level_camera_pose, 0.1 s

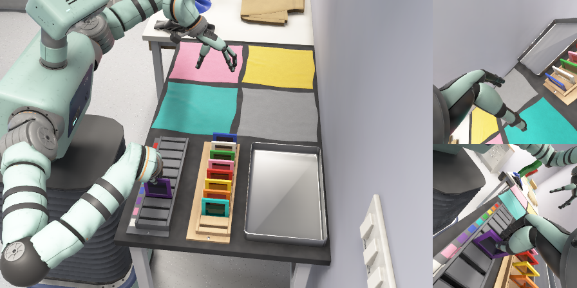R -158 870 770, 6 100 4, 12 -5 99, 1, tips 13 32 104, 17 45 106, 4 46 105. L -5 740 1079, 0 100 0, -99 0 11, 81, tips 13 10 103, 18 -89 104, 3 -90 105. Base. Camera 973, 0 70 72, 100 0 0
R461718442506600504512495599001t500500500i500500500m500500500 L499685520500600500401500511081t500500500i500500500m500500500 B500500500

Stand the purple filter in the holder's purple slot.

R461719443506600504512495599000t502516494i499488495m500494497
